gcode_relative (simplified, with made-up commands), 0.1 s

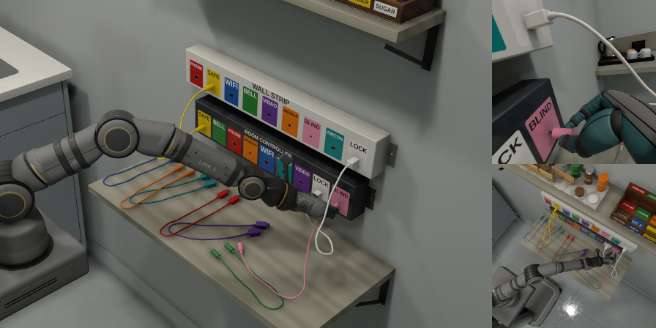R 639 -422 140, 84 -3 -55, -3 -100 0, 2, tips 12 28 104, 15 48 106, 6 38 54. Base. Camera -462 -1205 1139, 60 58 -55, 71 -70 3

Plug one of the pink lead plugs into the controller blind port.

G91 G1 X3.2 Y0.6 Z0.0 A0.0 B0.0 C0.0 S0.0
M100 (index) 0.3 -0.9 -0.7
